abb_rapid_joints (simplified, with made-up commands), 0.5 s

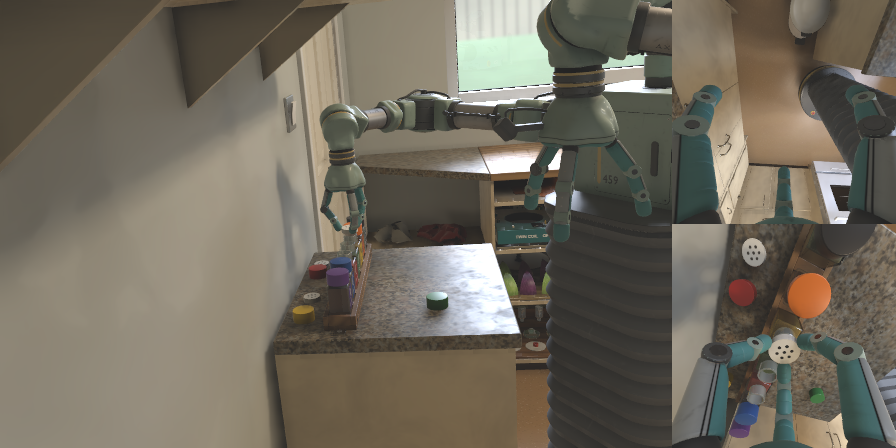R joints 102 75 -98 94 -124 113 22, 438 -502 131, 0 0 -100, -75 66 1, 34, tips 0 -25 146, 22 12 146, -22 13 146. L joints 121 40 -96 93 -111 128 -81, 483 223 317, 0 0 -100, 0 -100 0, 142, tips 0 82 147, 71 -41 147, -71 -41 147. Torso joints 370. Base. Camera 1115 804 568, -42 -86 -28, -88 46 -10
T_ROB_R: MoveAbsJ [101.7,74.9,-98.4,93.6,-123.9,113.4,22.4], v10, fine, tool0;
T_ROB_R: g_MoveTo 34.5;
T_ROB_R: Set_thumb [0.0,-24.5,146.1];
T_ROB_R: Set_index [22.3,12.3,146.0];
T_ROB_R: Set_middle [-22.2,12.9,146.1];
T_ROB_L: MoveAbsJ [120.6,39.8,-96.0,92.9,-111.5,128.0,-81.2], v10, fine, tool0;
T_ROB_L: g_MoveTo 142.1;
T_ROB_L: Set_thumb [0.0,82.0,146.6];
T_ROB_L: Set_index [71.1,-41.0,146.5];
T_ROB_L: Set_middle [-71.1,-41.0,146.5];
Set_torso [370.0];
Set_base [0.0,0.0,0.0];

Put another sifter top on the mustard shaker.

T_ROB_R: MoveAbsJ [99.4,75.1,-98.2,93.8,-123.2,110.6,23.9], v30, fine, tool0;
T_ROB_R: g_MoveTo 19.8;
T_ROB_R: Set_thumb [0.0,-22.0,144.9];
T_ROB_R: Set_index [18.9,9.9,144.9];
T_ROB_R: Set_middle [-19.4,11.6,145.0];
Set_base [0.0,-0.2,0.0];
